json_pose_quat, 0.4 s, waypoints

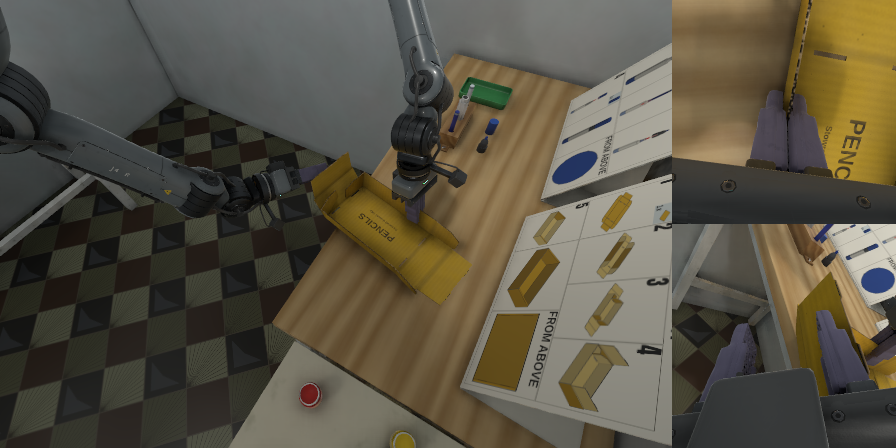R 210 -32 861, 47 86 -22, 63 -15 76, 52. L 457 -10 828, 22 -9 -97, -23 -97 4, 5. Base. Camera 530 -448 1445, -30 45 -84, 86 50 -4
{"right": {"position": [0.210, -0.032, 0.861], "rotation": [0.054, -0.432, -0.650, -0.623], "gripper": 0.052}, "left": {"position": [0.457, -0.010, 0.828], "rotation": [0.034, 0.986, -0.112, 0.118], "gripper": 0.005}, "base": [0.000, 0.000, 0.000]}

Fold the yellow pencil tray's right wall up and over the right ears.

{"right": {"position": [0.262, -0.043, 0.873], "rotation": [0.061, -0.426, -0.650, -0.626]}, "left": {"position": [0.456, -0.010, 0.828], "rotation": [0.034, 0.987, -0.110, 0.114], "gripper": 0.000}}
